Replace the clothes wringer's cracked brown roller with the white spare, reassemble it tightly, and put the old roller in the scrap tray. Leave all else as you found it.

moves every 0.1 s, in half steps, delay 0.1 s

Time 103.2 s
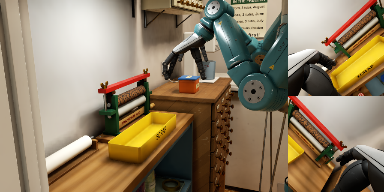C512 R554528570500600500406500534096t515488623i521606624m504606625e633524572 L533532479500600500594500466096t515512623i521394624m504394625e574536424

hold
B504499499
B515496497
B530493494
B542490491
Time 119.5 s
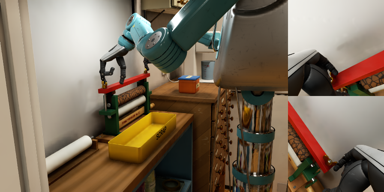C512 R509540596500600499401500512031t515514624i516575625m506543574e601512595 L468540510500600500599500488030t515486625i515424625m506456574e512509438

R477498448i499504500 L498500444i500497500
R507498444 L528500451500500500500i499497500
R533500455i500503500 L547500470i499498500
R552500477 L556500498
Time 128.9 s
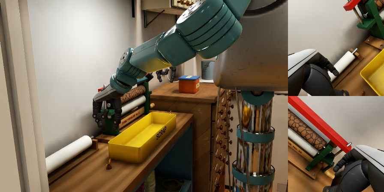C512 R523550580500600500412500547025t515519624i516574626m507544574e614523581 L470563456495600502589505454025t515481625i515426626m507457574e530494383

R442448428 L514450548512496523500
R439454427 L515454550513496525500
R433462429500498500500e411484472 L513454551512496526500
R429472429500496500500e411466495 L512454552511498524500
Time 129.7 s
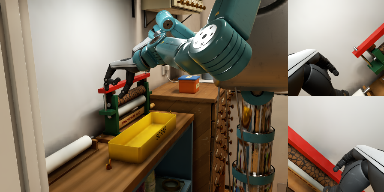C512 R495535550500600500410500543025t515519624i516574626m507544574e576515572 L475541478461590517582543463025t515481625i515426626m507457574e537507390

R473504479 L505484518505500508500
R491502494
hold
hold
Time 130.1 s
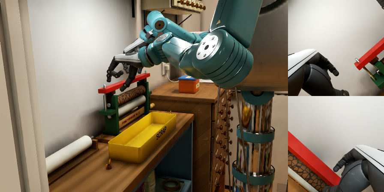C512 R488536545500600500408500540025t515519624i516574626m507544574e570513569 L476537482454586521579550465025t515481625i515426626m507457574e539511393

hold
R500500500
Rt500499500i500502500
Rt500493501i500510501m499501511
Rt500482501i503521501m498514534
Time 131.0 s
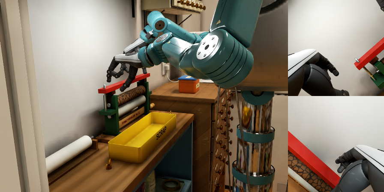C512 R488536545500600500408500540087t515493624i520600626m504589626e570513569 L476537482454587521579550465025t515481625i515426626m507457574e539511393

Rm500512499
Rm500508500
hold
hold
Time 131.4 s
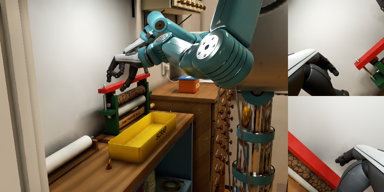C512 R488536545500600500408500540096t515488623i521601626m504606625e570513569 L476537482454587521579550465025t515481625i515426626m507457574e539511393

Lt500502500i500496500m499500503
Lt500511501i501486501m499499518
Lt500522500i503479501m498481540
Lt501524499i503478499m498450544
Lt501520497i505483497m499441529
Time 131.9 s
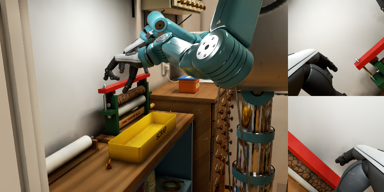C512 R488536545500600500408500540096t515488623i521601626m504606625e570513569 L476537482454587521579550465054t515497626i517408627m505448607e539511393

Li503490498m500457510
hold
Lm500494499
hold
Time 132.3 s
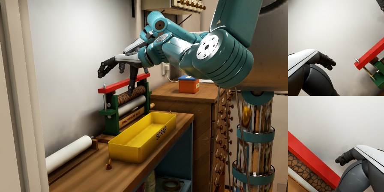C512 R488536545500600500408500540096t515488623i521602626m504606625e570513569 L476537482454587521579550465096t516512623i521394624m504395626e539511393

hold
R492506503t500512502i500497500m500494500
R485514507t500517502i500492500m500488500
R479520508t500516501i500492499m500488500
R478526510t500512500i500495498m500488500
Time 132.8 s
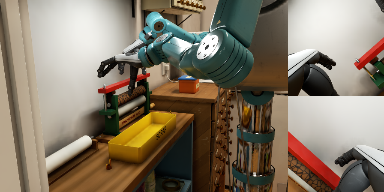C512 R486537546500600500408500540086t515498624i521596627m504600625e570513569 L476537482454587521579550465096t516512623i521394624m504394625e539511393

R479532508t500511500i500493499m500488500
R484534508t500514500i500489500m500488500
R490532504t500513500i500487500m500488500
R496526500t500510500i500488500m500488500
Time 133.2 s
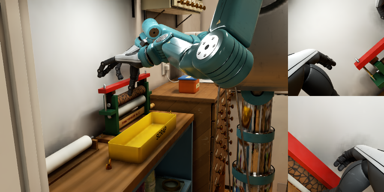C512 R482543548500600500408500540056t515514625i521586625m504584625e569512568 L476537482454587521579550465096t516512623i521394624m504394625e539511393

R498514501t500509500i500488500m500488500
Rt500508500i500488500m500488500
Rt500499500i500495500m500495500
Rt501505498i500498499m500499499
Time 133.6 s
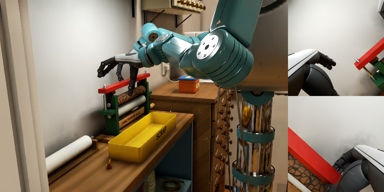C512 R481547548500600500408500540031t515524625i521570626m504570626e570513568 L476537482454587521579550465096t516512623i521394624m504394625e539511393

Rt502519495i500492498m500496498
Rt503530490i500485495m500492497
Rt503531489i500481494m500490496
Ri499480494m500489496
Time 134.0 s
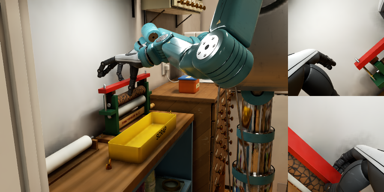C512 R481547548500600500408500540029t515526624i521569625m504570625e570513568 L476537482454587521579550465096t516512623i521394624m504394625e539511393

hold
hold
Rt503530489
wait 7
Rt503529490i500482495
hold
hold
hold
Rt502528490m501490497
hold
Rt502527491i499483495
R500498500
R500494500
R500484500i500483495
R500474500
R499464498
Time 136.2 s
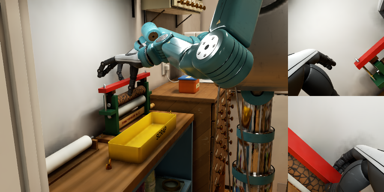C512 R481546548500600500409500540029t515526624i520569625m504569625e569513568 L475537482454587521579550465096t516512623i521394624m504394625e539511393

R500458500
R500458500
R500462500
R500474500
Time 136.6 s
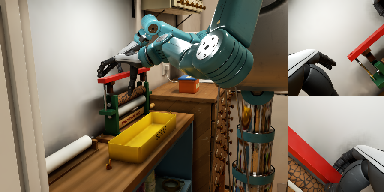C512 R481538548500600500409500540029t515526624i521569625m504569625e567511568 L475537482454587521579550465096t516512623i521394624m504394625e539511393

R500488500
Rt503526491i499484495
hold
hold
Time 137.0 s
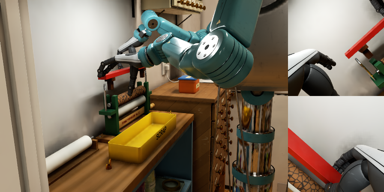C512 R481534548500600500408500540029t515526624i521569625m504570625e566510568 L475537482454587521579550465096t516512623i521394624m504394625e539511393

hold
hold
hold
hold
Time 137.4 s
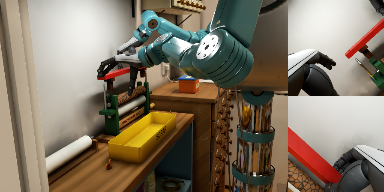C512 R481534548500600500408500540029t515526624i520569625m504569625e566510568 L476537482454587521579550465096t516512623i521394624m504394625e539511393

hold
hold
hold
hold
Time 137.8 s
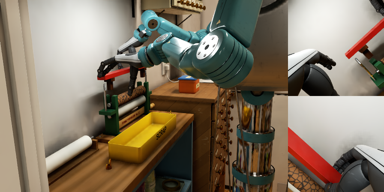C512 R481534548500600500408500540029t515526624i520569625m504569625e566510568 L476537482454587521579550465096t516512623i521394624m504394625e539511393

hold
hold
hold
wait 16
R523492495 Lt499489501i500509501m500506500
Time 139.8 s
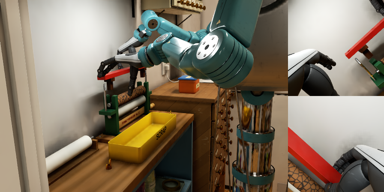C512 R481534548500600500408500540029t515526624i520569625m504569625e566510568 L476537482454587521579550465096t516512623i521394624m504394625e539511393

R550486492e523512518 Lt499483501i500515501m500511500
R575484502e536510546 Lt500484501i500513500m500512500
R590484519e548510557 Lt500494500i500510500m500512500
R585490548e560510561 Lt500495500m500510500
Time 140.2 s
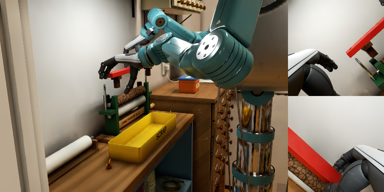C512 R490532547499600500408500540029t515526624i520569625m504569625e571512573 L475537482454587521579550465076t515497624i521409625m504404625e539511393

R571494571e569506563 L500500504t500497500m500505500
R564498585t502527491i500483495e571500564 L503502524498500497500t500496500m500499500
R560500590e576494563 L508504550496500493500t500492500i500504500m500501500
R556500592e577486562 L513504577494500487500t500499500i501500500m500502500
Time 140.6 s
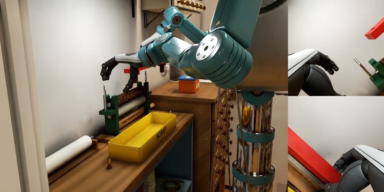C512 R507531560499600500408500540029t515526624i521569625m504569625e586513586 L476537484455587520580549465064t515492624i521414626m504412625e539512395

R554500592e580478558 L517504598493500485500t500502500
R555500590 L518504607492500484500i500498500
R555500590e585476543 L518504607492500484500
R555500590502502499500t502526492e586472538 L517506605494500483500
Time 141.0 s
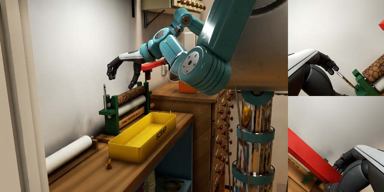C512 R519531580500600500408500540029t515526624i521569625m504569625e604509599 L479539503464592516584539463062t515491624i521414626m504414625e534520416

R557500589 L514508605494500483500
R557500589 L508512606493500485500
R554500589 L504518607495500489500
R545498574 L495524603496500490500e490478599
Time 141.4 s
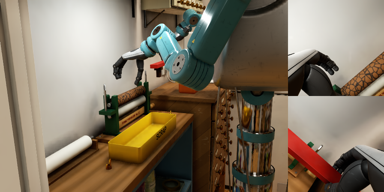C512 R531531599500600500409500541029t515526624i521569625m504569625e622501607 L483541526476596510588526461063t515492624i521414626m504414625e531522442

R533498555 L489530597497502492500e486470590
R517500530 L489544571498502494500e483470558
L491558541500500496500e478476528
Rt502525492i499484496 L494566516e483486506
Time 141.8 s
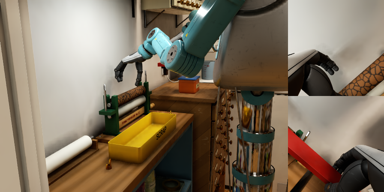C512 R539531612500600500409500541029t515526625i521569625m504569625e633492610 L482548546482598507589520460063t515492624i521414626m504414625e529516461

R501498497 L497566502e496498498
L501556497
Ri500484495m500491497 L502542499
Rt502524492i500485495 L500522500
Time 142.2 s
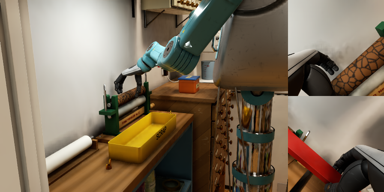C512 R539531611500600500409500541029t515526624i521569626m504569625e633492610 L481561548483598507590519460063t515492624i521414626m504414625e527515462

hold
hold
hold
Rt502526491i499484495m500490496
Lt500497500i500502500m500503500
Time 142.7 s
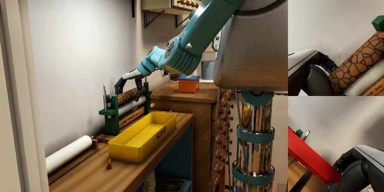C512 R539531611500600500409500541029t515526624i521569625m504569625e633492610 L481564548483598507590519460063t515492624i521414626m504414625e528515463

Lt500491500i500508500m500508500
Rt502527491i500483495 L500502500t500487500i500512500m500512500
Rt503528490 Lt500489500i500512500m500512500
Ri500482494 Lt500490500i500512500m500512500
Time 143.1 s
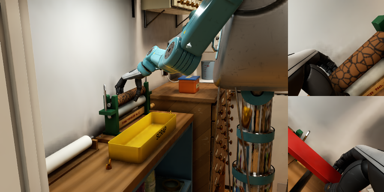C512 R539531611500600500409500541029t515526624i521569625m504569625e633492610 L481564548483598507590519460048t515484624i521422626m504421625e528515463

Lt500501500i500505500m500504500
Lt501491498i500506498m500501499
Rt504527491 Lt502478494i500512496m500504497
L502500499t503470491i499517495m500508497
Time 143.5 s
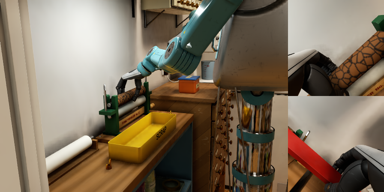C512 R539531611500600500409500541029t515526624i522568625m504569625e633492610 L481564548483598507590519460037t515480624i521429626m504428626e528515463

Li499517495
Lt503471491i499520494m500512497
hold
Rt502528491
hold
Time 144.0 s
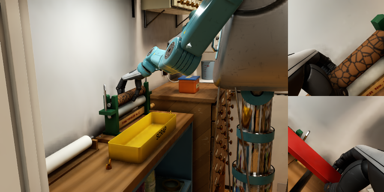C512 R539531611500600500409500541029t516526625i522568625m504569625e633492610 L481565548483598507590519460033t515477624i521430625m504429625e528515463

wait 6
R502498499
hold
hold
hold
L502488499
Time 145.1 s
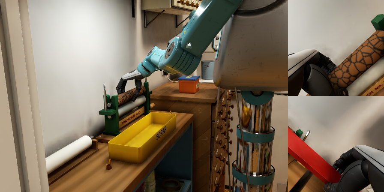C512 R539531611500600500409500541029t516525625i522568625m504569625e633492610 L481565548483598507590519460033t515478624i521430625m504429625e528515463

L502474499
L500452500
L501432502
L503422501t502470490
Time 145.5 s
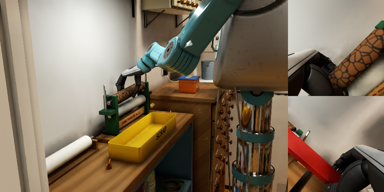C512 R539531611500600500409500541029t516525625i522568625m504569625e633492610 L481558548483598507590519460033t515478624i521430625m504429625e527515462

L507424496
L528440480e493502481
L552464462e505516463
L572490449e519528452
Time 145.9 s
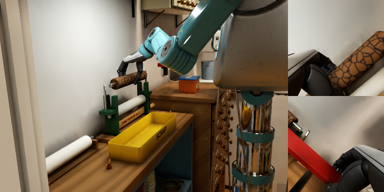C512 R539531612500600500409500541029t516525625i522568625m504569625e633492610 L485545545483598508590519460033t515478624i520430625m504429625e525514460

L579508442e529534446
L579522442e534534442
L574528446e537530446
L564528455e533522455
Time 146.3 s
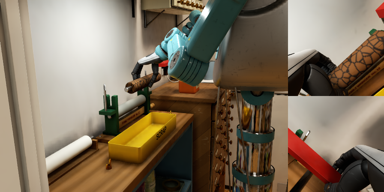C512 R539531611500600500409500541029t516525625i522568625m504569625e633492610 L501548533482598508590519460033t515478624i520430625m504429625e530521449

L550522466e525514465
L527510483
hold
hold
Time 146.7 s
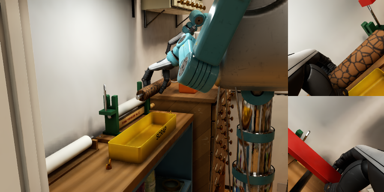C512 R539531611500600500409500541029t516525625i522568625m504569625e633492610 L509552527482598508590519460033t515478624i520430625m504429625e536524441

L493510485
L485526465
R501498497 L477542446
L471548436
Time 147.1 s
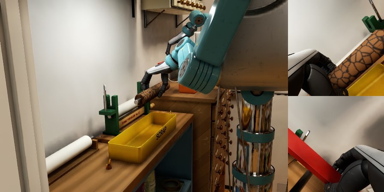C512 R539531611500600500409500541029t516525625i522568625m504569625e633492610 L507557523483598507590519460033t515478624i520430625m504429625e536524437

L469556429500498500500e496490427
L471558433e496488434
L479562449e503492453
L485564469e509498477
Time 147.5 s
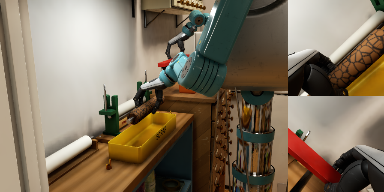C512 R539531611500600500409500541029t516525625i522568625m504569625e633492610 L501570508483598507590519461033t515478624i520430625m504429625e535523423

L494564487e512504497
L500562496e513508509
L502552499e510508512
L502542499e508506512
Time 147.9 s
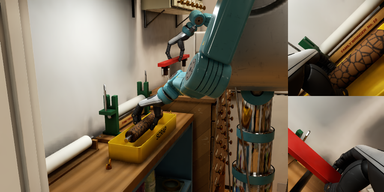C512 R539531611500600500409500541029t516525625i522568625m504569625e633492610 L499584506483598507590519461033t515478624i520430625m504429625e538523421

L500534500e508506512
L501528502t501470490e506504510
L503522501e504504510
L502514499e502502506
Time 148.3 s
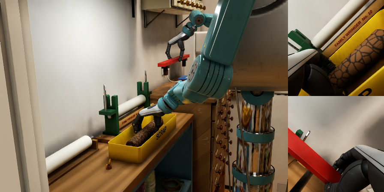C512 R539531611500600500409500541029t516525625i522568625m504569625e633492610 L499592506483598507590519461033t515478624i520430625m504429625e540525424

L500506500
hold
hold
L499506498t502478494i500514497m501509497
Lt501492499i500505499m500503499
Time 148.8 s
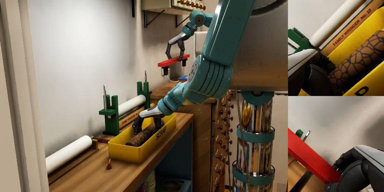C512 R539531611500600500409500541029t516525625i522568625m504569625e633492610 L499593506483598507590518461033t513477624i520430625m504429625e540525424

Lt500501500i500499500m500499500
L501504497t500501500i500499500
L501498497t500502500i500499500m500499500
L502490496t500502500i500499500m500499500
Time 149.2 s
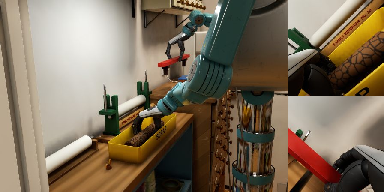C512 R539531611500600500409500541029t516525625i522568625m504569625e633492610 L499593506483598507590518461037t513479624i521427625m504427626e539525424

L501468497501500502500t500506500i500495500m500495500
L499442498t501511500i500488499m500489499
L498418497t502517500i500484500m500485500e482488476
L494408487t502516500i500483500m500484500e476482470
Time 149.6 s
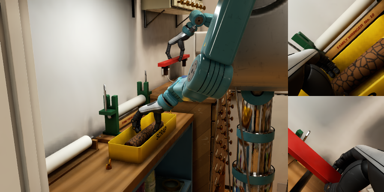C512 R539531611500600500409500541029t516525625i522568625m504569625e633492610 L499587506483598508590519461050t513486624i521421625m504421626e539524422

L476424458t501511500m500489500e473474451
L460450430e473464432
L450472414e476454421
L444484408e480448420
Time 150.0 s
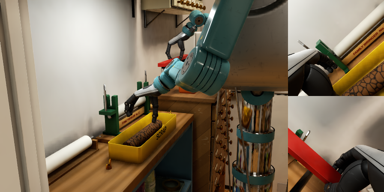C512 R539531611500600500409500541029t516525625i522568625m504569625e633492610 L495571498482598508590519461083t515502624i521405625m504405625e533519411

L439490408t500499500e483446428
L434492414e482444438
L423496423
L415500431
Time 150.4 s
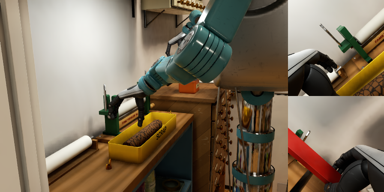C512 R539531611500600500409500541029t516525625i522568625m504569625e633492610 L481568478483598508590519461083t515502624i521404625m504404625e529507396

R500500500 L409504442500498500500
L402506454
L397510461
L398512466
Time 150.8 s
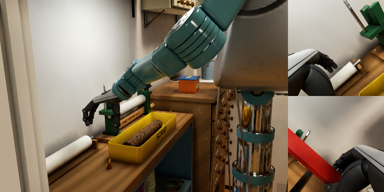C512 R539531611500600500409500541029t516525625i522568625m504569625e633492610 L462569466483598508590519462082t515502624i521404625m504404625e524500392

L404520461
L417526456
L442526457
L466524462
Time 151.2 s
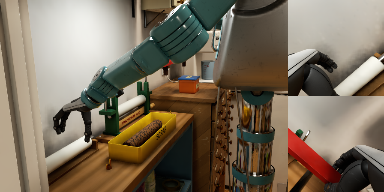C512 R539531611500600500409500541029t516525625i522568625m504569625e633492610 L441573458483598508590519462082t515502624i521404625m504404625e517498398

L488516477
hold
hold
L500500500
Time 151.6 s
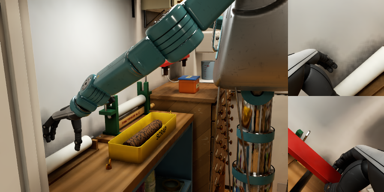C512 R539531611500600500409500541029t516525625i522568625m504569625e633492610 L437576452483598508590519462082t515502624i521404625m504404625e516498399

L498502501t500496500i500503500m500503500
L493512504t500491500i500509500m500508500
L488526508t500487500i500512500m500512500
L485540507500502500500t500487500i500512500m500512500
L485550507t500488500i500512500m500512500
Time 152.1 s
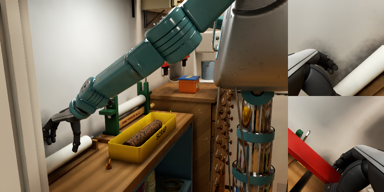C512 R539531611500600500409500541029t516525625i522568625m504569625e633492610 L435579453482598508590519462066t515493624i521413625m504412625e515499402

L492548505t500490500i500512500m500512500
L498538501t500491500i500512500m500512500
L500522500t500502500i500509500m500509500
Lt501494499i500502499m500500499
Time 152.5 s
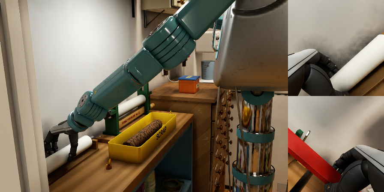C512 R539531611500600500409500541029t516525625i522568625m504569625e633492610 L434588454483598508590519461040t515483625i521428626m504428626e514504411

Lt502481496i500508497m501502498
Lt503469492i500514495m501505497
Li500516495
Lt502471492i499521495m500512497
